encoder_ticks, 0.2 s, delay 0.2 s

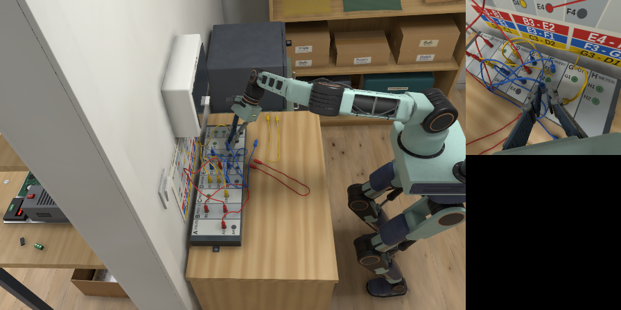R joints -14 70 -62 82 -80 -75 70, 696 -101 864, 44 37 -82, 64 -76 0, 12. Torso joints 329. Base. Camera 506 942 2005, 12 -65 -75, -99 -7 -10
1884,2839,1342,2986,1140,1189,2847,12,329,0,0,2048

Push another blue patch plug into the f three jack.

1872,2847,1338,3002,1154,1190,2836,0,329,0,0,2048
